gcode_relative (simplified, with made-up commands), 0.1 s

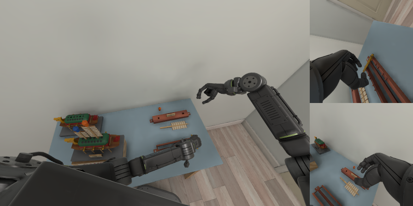R 554 -105 323, -32 39 -86, 77 64 0, 22, tips 13 22 104, 20 57 106, 5 57 105, -8 33 56, -18 33 50. L 445 -119 61, 43 23 -87, -46 89 1, 9, tips 15 -24 91, 15 -55 92, 5 -36 62, -8 -34 55, -18 -33 50. Base. Head 15 52. Camera 131 11 789, 59 16 -79, 25 -97 -1

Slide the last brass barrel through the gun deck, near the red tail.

T1 G91 G1 X-0.4 Y0.6 Z0.3 A0.0 B0.0 C0.0 S21.9
T2 G91 G1 X-0.3 Y0.4 Z0.2 A0.0 B0.0 C0.0 S9.6
M100 (base) 6.2 -11.3 0.0
